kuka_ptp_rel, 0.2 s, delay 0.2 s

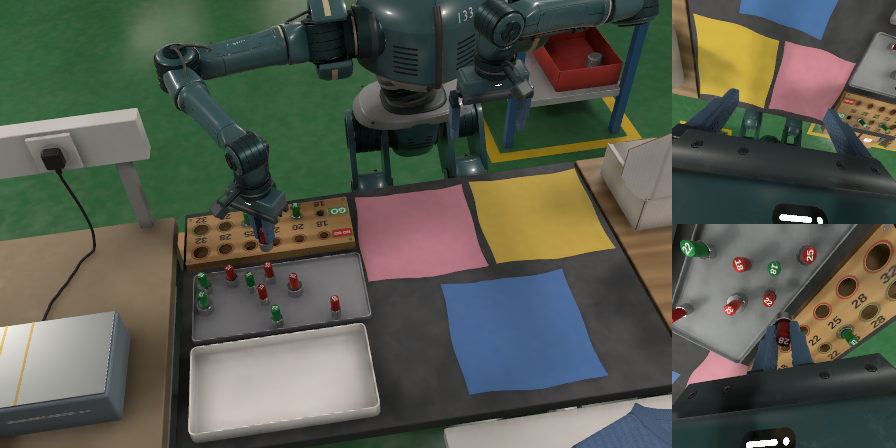R joints 111 80 -114 108 -87 86 -113, 395 -409 112, 0 0 -100, -63 -77 0, 16. L joints 119 17 -90 88 -62 98 -107, 416 23 314, 0 0 -100, 0 -100 0, 110. Torso joints 368. Base. Camera 1358 -334 1097, -70 5 -72, 15 99 -7

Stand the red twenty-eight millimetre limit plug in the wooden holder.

R: PTP_REL {A1 -0.09, A2 5.59, A3 1.36, A4 -0.40, A5 -1.58, A6 1.88, A7 -5.59}
R: GRIP(10.3)
